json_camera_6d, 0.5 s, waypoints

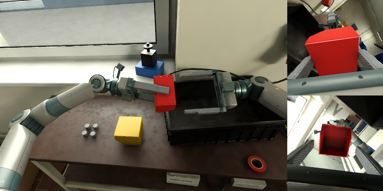R 155 -8 624, -100 7 6, 5 95 -32, 128. L 79 2 630, 97 18 -14, -8 -31 -95, 110. Camera 684, -9 -72 -68
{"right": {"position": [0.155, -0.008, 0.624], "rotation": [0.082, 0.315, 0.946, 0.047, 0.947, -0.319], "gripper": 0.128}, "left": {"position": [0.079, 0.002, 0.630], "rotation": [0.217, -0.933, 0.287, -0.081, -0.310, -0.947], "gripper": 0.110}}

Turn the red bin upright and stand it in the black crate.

{"right": {"position": [0.066, -0.002, 0.632], "rotation": [0.080, 0.309, 0.948, 0.036, 0.949, -0.313], "gripper": 0.128}, "left": {"position": [0.079, 0.002, 0.630], "rotation": [0.217, -0.933, 0.286, -0.081, -0.309, -0.948], "gripper": 0.100}}
